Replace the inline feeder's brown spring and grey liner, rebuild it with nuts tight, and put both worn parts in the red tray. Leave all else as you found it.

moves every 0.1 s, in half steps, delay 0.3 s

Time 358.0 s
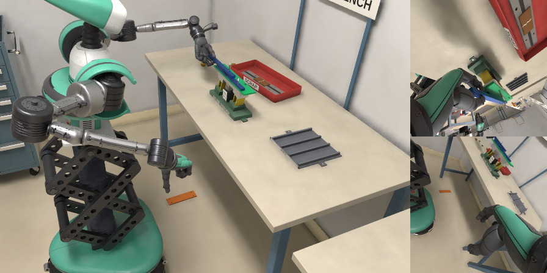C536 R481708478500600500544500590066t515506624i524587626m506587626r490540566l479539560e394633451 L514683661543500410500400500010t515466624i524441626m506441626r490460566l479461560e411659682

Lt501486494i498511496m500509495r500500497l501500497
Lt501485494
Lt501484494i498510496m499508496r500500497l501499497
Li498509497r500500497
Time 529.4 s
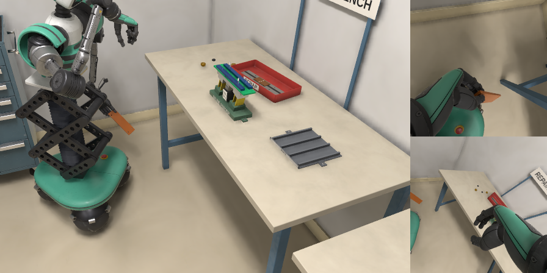C536 R424649624501600500564499577025t515527625i524566626m506566626r490540566l479539560e379666562 L361828774573554459524423441003t515463624i522445626m504445625r488447623l472449609e343702786

R502498499 Le482490496
hold
L503498501500500500500
hold
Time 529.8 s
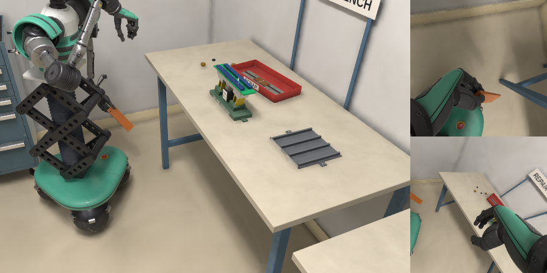C536 R424644624501600500563500577025t515527625i524566626m506566626r490540566l479539560e376659562 L360822774573554459524423441003t515463624i522445626m504445625r488447623l473449609e337696784

hold
B500499501
B502494504
B504486510
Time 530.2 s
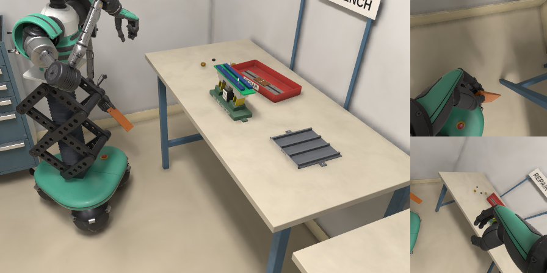C536 R425645624500600500564500577025t515527625i524566626m506566626r490540566l479539560e376659562 L360822775573555459524423440003t515463624i522445626m504445625r488447623l473449609e336696784

B506477516
Lt502474489i498521490r500504498 B508468521
L501494497500500500500 B510461525
L499496498 B512454530
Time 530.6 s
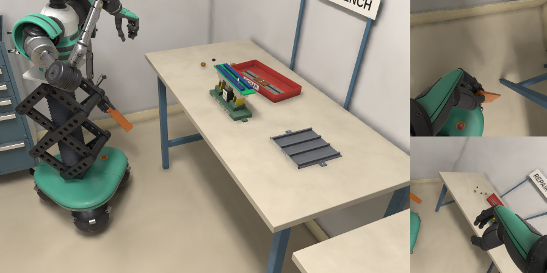C536 R425644624501600500563500578025t515527625i524566626m506566626r490540566l479539560e377659560 L359823773574554460525423441003t515463624i522445626m504445625r488447623l473449609e336696782

B515449535
L499498498 B517443539
Lm501502500 B518439542
B519435545
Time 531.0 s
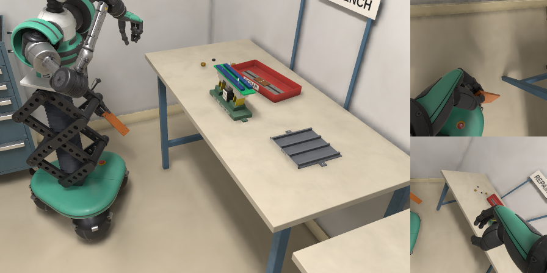C536 R430644614501600500557500582025t515527625i524566626m506566626r490540566l479539560e387659548 L354822759576555465529423443003t515463624i520445626m504445625r487447622l473450609e330695767

B520432547
B521429548
B521428549
B522428549
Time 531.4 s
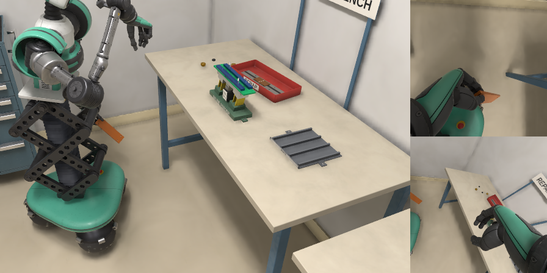C536 R441644601501600500547500588025t515527625i524566626m506566626r490540566l479539560e406659531 L347822735580555475536423447003t515463624i520445626m504445625r487447622l473450609e323695741

B521430549
B520431547
B519434546
B518437543
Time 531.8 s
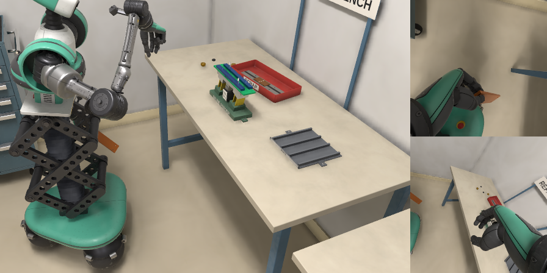C536 R455644587501600500534500594025t515527625i524566626m506566626r490540566l479539560e430659513 L344822707583555486543423452003t515463624i520445626m505445625r487447622l473450609e319695709

B517442540
B515448535
B513454531
B511460527
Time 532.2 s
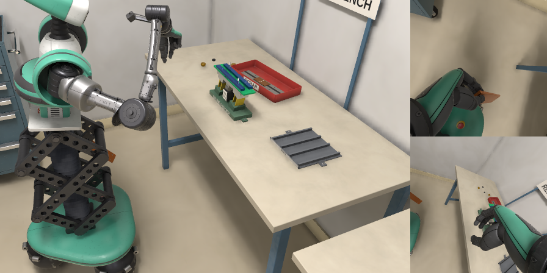C536 R470644576501600500521500598025t515527625i524566626m506566626r490540566l479539560e455659499 L344822680584555497549423458003t515463624i520445626m505445625r487447622l473450609e318695679

R497498503 B509467523
B507475517
B504484511
B502492505
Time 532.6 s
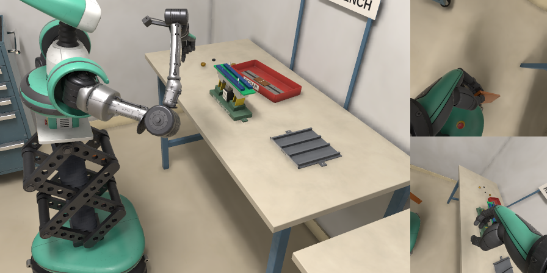C536 R482644569500600500512500599025t515527625i524566626m506566626r490540566l479539560e474659491 L346822661584555505552423463003t515463624i520445626m505445625r487447622l473450609e321695657

hold
hold
hold
hold
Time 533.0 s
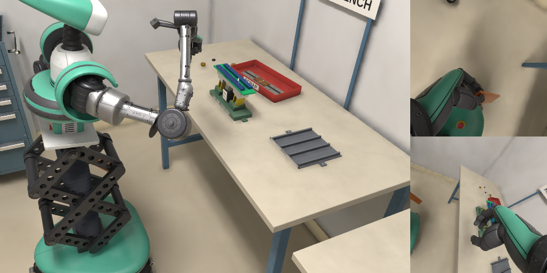C536 R487645567500600501508499600025t515527625i524566626m506566626r490540566l479539560e481659489 L348822654583555508554423465003t515463624i520445626m505445625r487447622l473450609e323695649

hold
hold
hold
R499496509500506500500i500501500 L506494500503504497500
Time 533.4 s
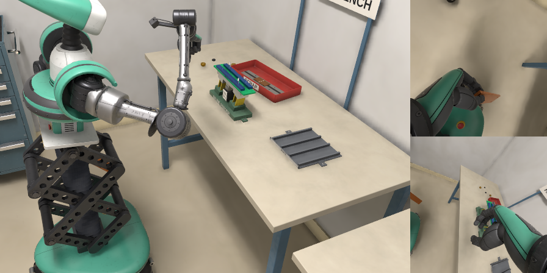C536 R486644567501600500508500600025t515527625i524566626m506566626r490540566l479539560e481659489 L347822654583555508554423465003t515463624i520445626m505445625r487447622l473450609e323695649

R500494517500512500500t500494500i500506500m500506500e502482499 L516488498508510493500
R500492523500518500500t500489500i500512500m500512500e503472497 L527480499512516487500
R499492526500522500500t500484500i500516500m500516500e504474505 L533476498513520484500
R498492529500522500500t500482500i500517500m500517500 L539472496515522482500
